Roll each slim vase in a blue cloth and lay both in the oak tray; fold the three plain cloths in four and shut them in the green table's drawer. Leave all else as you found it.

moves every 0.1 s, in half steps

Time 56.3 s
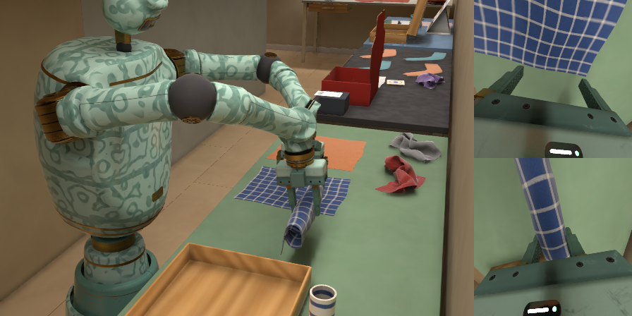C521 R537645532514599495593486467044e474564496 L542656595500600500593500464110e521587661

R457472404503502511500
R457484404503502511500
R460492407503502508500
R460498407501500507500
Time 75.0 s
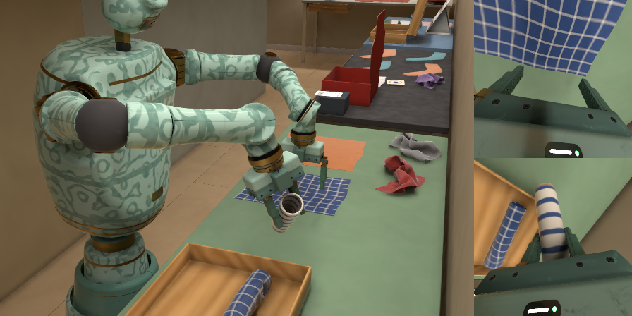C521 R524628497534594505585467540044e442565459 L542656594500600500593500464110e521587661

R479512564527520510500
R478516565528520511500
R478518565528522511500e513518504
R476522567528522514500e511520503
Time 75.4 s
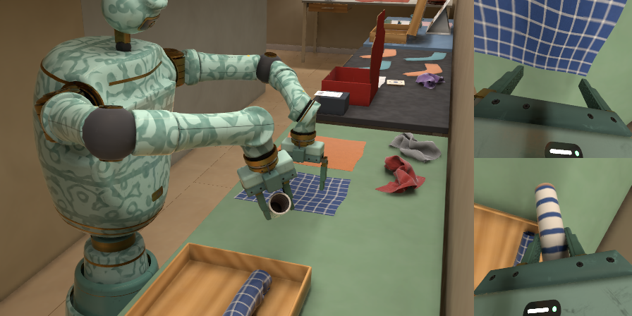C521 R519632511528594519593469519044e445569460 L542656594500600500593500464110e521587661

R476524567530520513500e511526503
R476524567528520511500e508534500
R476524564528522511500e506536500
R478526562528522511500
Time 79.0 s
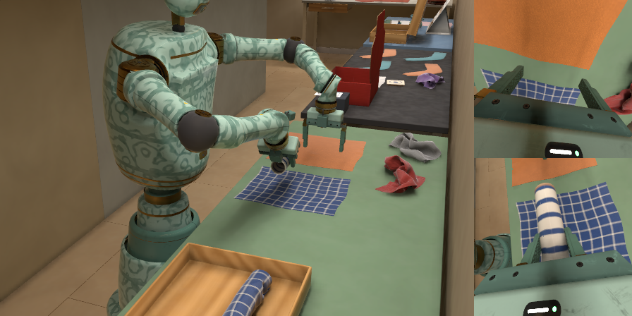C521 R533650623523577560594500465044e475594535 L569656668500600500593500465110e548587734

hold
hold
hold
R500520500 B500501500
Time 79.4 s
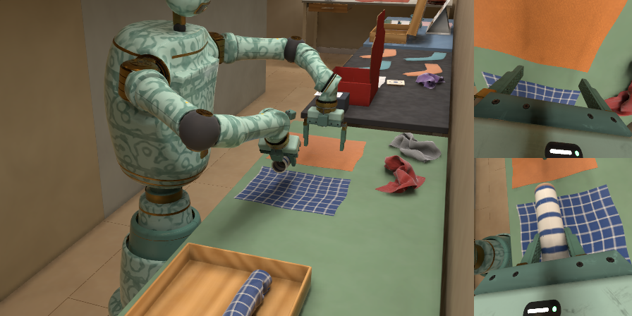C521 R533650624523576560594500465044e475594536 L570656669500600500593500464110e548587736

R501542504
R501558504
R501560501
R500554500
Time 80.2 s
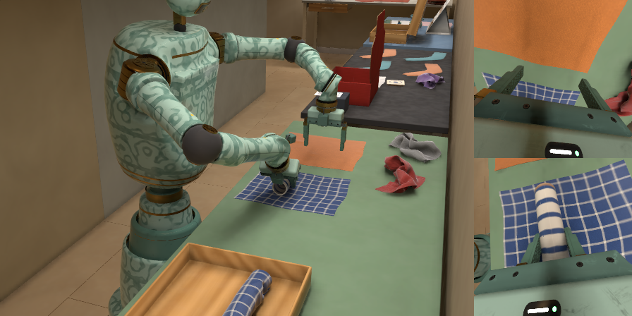C521 R534669625523576560594500465044e476605540 L570656669500600500593500465110e549587736

R499508499
R497504500
R499500501
hold
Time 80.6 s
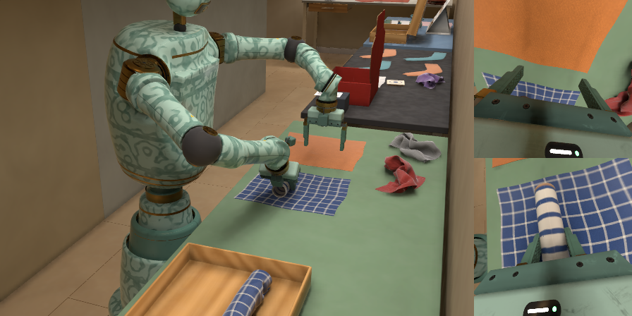C521 R534670625523576560594500465044e476605540 L570656669500600500593500465110e549587736

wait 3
R499498499
R497498497
hold
R497498500
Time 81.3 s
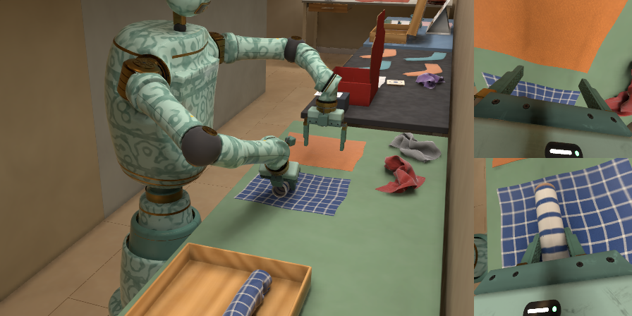C521 R534670625523576560594500465044e476605540 L570656669500600500593500465110e549587736

hold
hold
R500498500500500500510
R500498500500500500504
hold
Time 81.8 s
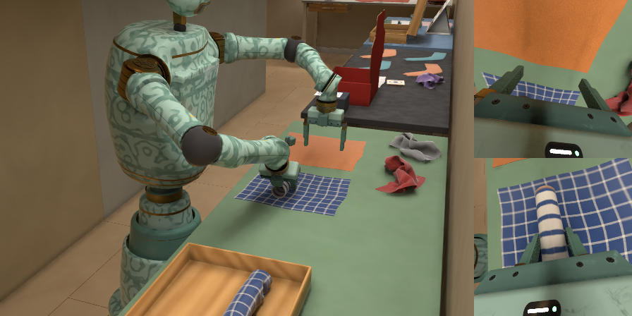C521 R534670625523576560594500465048e476605540 L570656669500600500593500465110e549587736

hold
R497500500500500500507
hold
hold
hold
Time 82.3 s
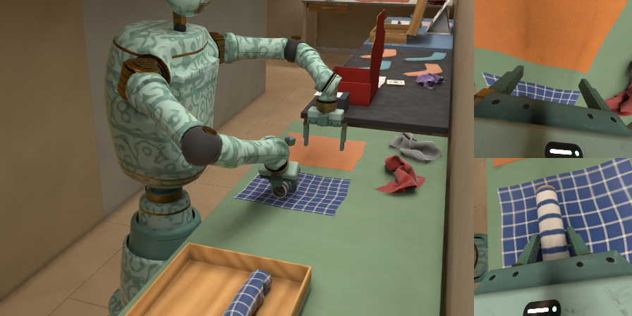C521 R534670625523576560594500465055e476605540 L570656669500600500593500465110e549587736

R500498500500500500507
hold
hold
hold
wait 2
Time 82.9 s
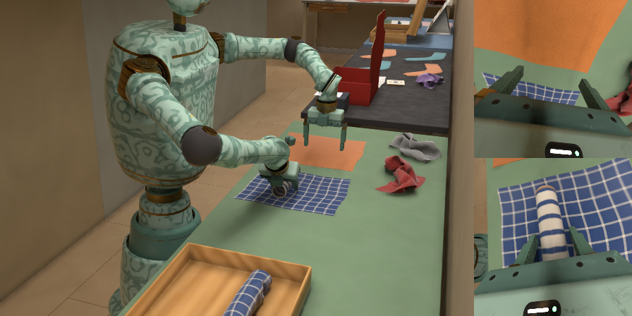C521 R534670625523576560594500465062e476605540 L570656669500600500593500465110e549587736

R497480497497500500500 L483498497500500500492
R496458490493500501500 L466498494500500500483
R494444486492500503500 L452498494
R493446484490500504497 L446498492500500500491
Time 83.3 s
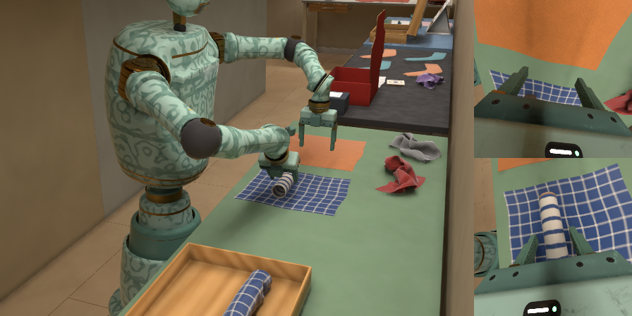C521 R533661622522579557594500465062e476600538 L562656668500600500594500465084e548586736

R491458483486500506500 L445500490
R487472484484500507497 L443500489500500500491
R476484487480498509500e514458503 L438500486
R463492489476498510495 L435500483500500500490
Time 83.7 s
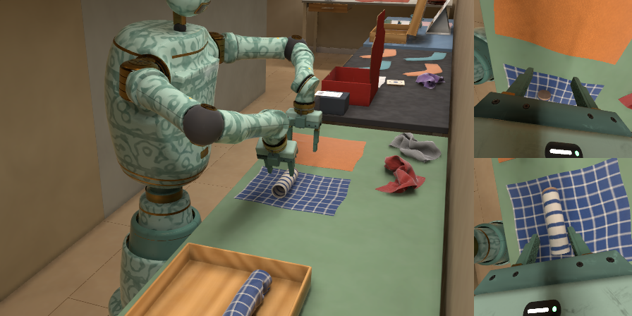C521 R529656619517587546594500465051e477591537 L550656665500600500594500465065e549586735

R450496490470500510500 L432502480
R441496492468500513496 L432504480500500500491
R439496493468500513500 L433506482
R439498493469500511495 L436508482499500501491
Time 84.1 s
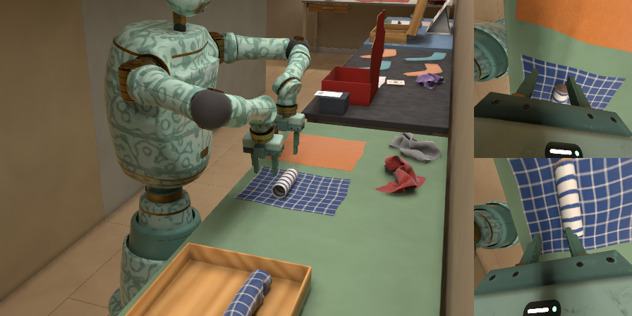C521 R517656617510597524594500465042e482583540 L536657660501600500594499465047e550586729

R445502496473500510500 L443510483
R450506496476500510493 L449512486500500500491
R459522496479500510500 L455524489
R463540494482500510494 L459534490499500501491
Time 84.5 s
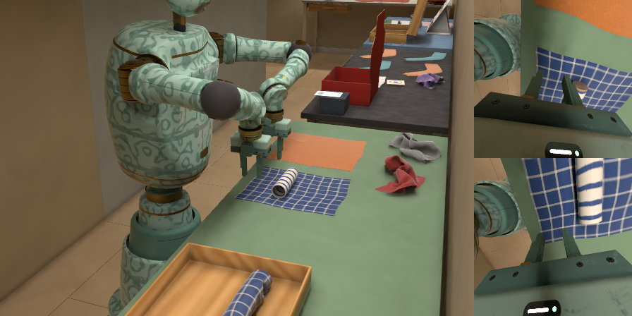C521 R508658616504600509593500464035e487579545 L526660657501600500594499465038e551588722

R470546496484498507500 L466538492
R475542497487498504500 L473534493
R484526499 L484520496
hold
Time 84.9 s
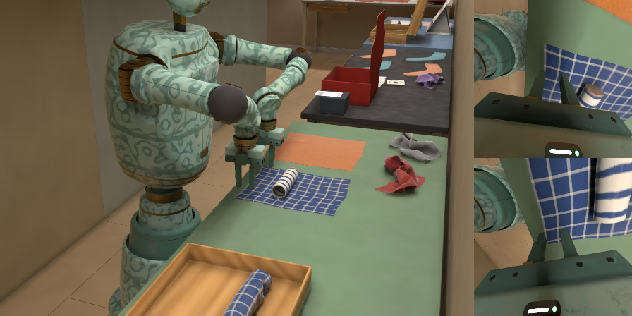C521 R503666615500600500594500465029e491583550 L521667656500600500594500465029e551594718

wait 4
L499498499
hold
hold
hold
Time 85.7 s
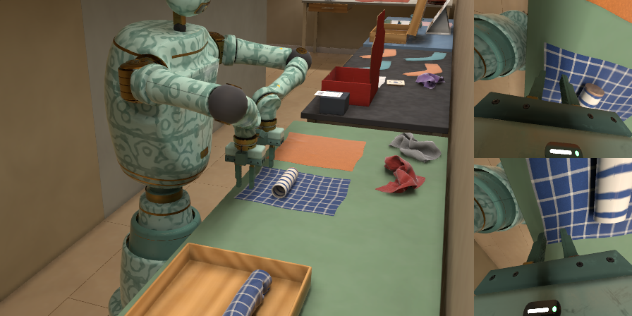C521 R503666615500600500594500465029e491583550 L521667656500600500594500465029e551594718

R500504500 L500504500
R500510500 L500510500
R500516500 L500516500
R501516499 L500516500
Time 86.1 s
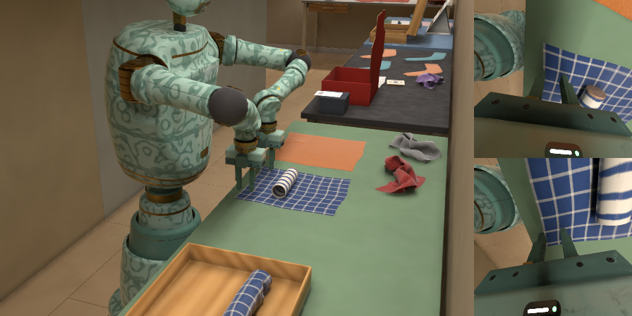C521 R503669615500600500594500465029e492584550 L521670656500600500594500465029e551595718

R501516499 L501516499
R500516497 L501516499
R500516497 L500514500
R501512499 L500510500
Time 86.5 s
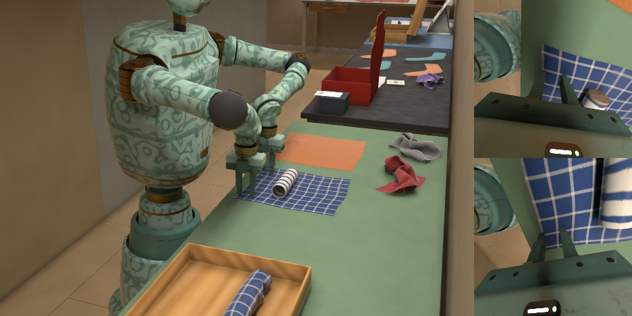C521 R504672615500600500594500465029e492587550 L521673655500600500594500465029e550598718

L500506500
hold
hold
R503504500500500500495 L501504499500500500495
R503504500500502500490 L504504499500500500490
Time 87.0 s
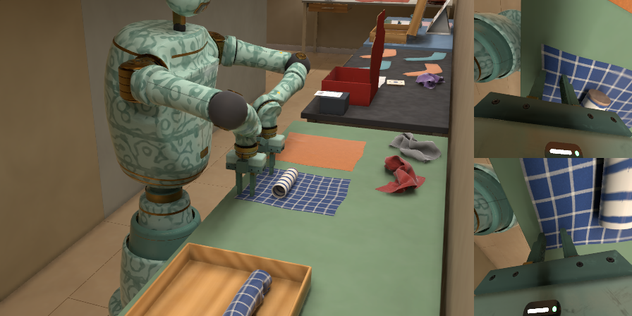C521 R504672615500600500594500465024e492587550 L521673655500600500594500465024e550598718

R504504499 L506504497
R504504499500500500497 L506504497500500500497
R506504497 L506504497
R506504497500500500495 L507504499500500500495
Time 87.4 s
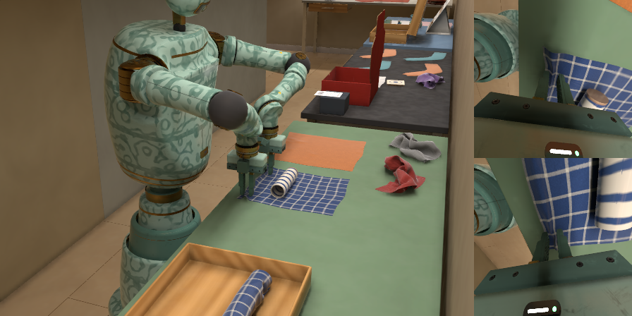C521 R504672614500600500594500465016e492587550 L522673655500600500594501465017e550598718

R506504497
R506504497500500500497 L504504499499500499497
R506504497 L504504499
R506504497500500500497 L506504500500500500497
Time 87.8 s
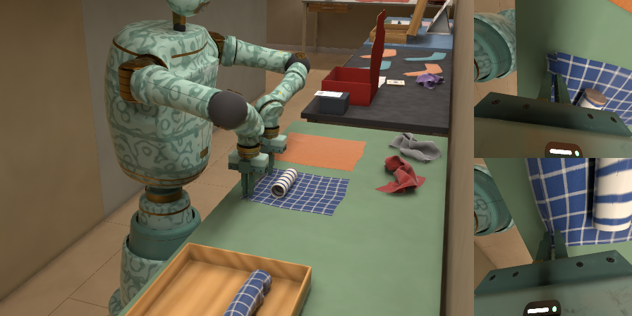C521 R505672614500600500594500465008e492587550 L523673655500600500593500464008e550598718

R506504497 L507504499
R506504497
R506504497 L504504499
R506504497 L506504497
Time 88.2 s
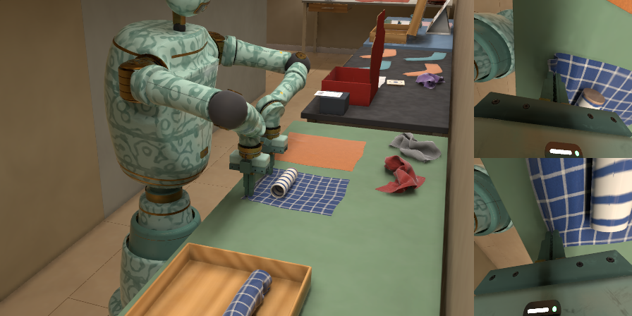C521 R506672614499600500594500465002e492587550 L524673654500600500593500464003e550598718

hold
L503504500
hold
hold
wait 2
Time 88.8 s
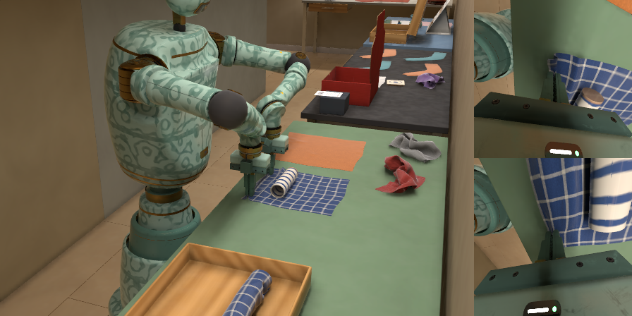C521 R507672614500600500594500465002e492587550 L524673654500600500593500464003e550598718

R503490497 L501490501
R506476497 L503478500
R506466497 L503466500
R506462497 L504460499
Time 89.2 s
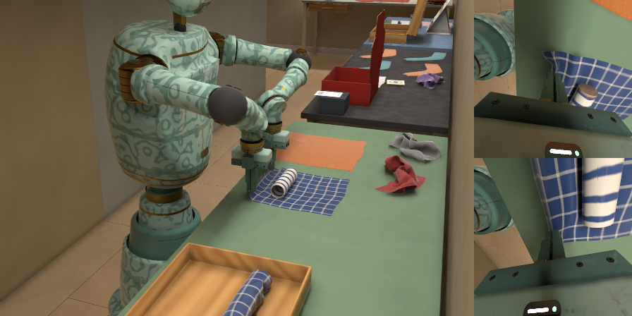C521 R508667613500600500594500465002e491584549 L525668654500600500593500464002e551595718

R513460496 L510460496501500499500
R518462493 L518462493
R524464490 L524464490
R528468489 L527468490
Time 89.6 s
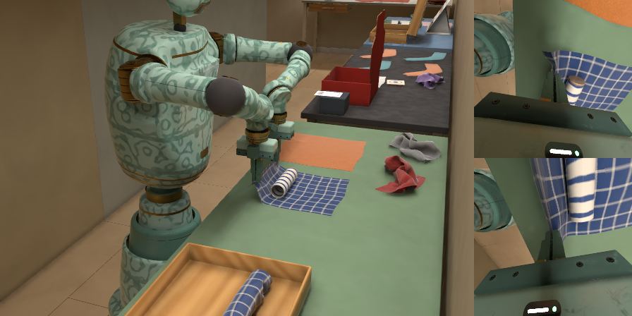C521 R512659612500600500594500465002e490578548 L529660652500600500593500465002e551588718

R532474487 L531474489
R537478486 L537478486
R537486486499500499500 L537486486
R537494486 L537494486
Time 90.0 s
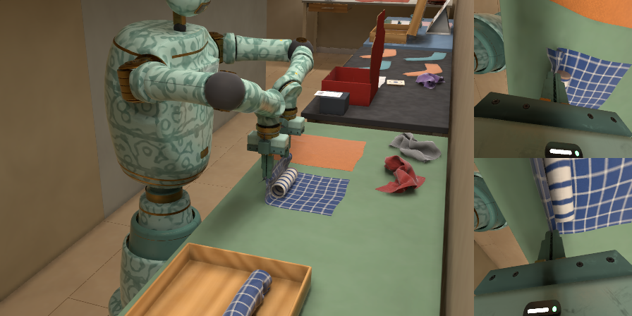C521 R520655609500600500594500465002e490575548 L537656649500600500593500464002e552585718

R537502486 L537502486
R537508486 L537508486
R534510486 L532510487
R530510487 L530508487
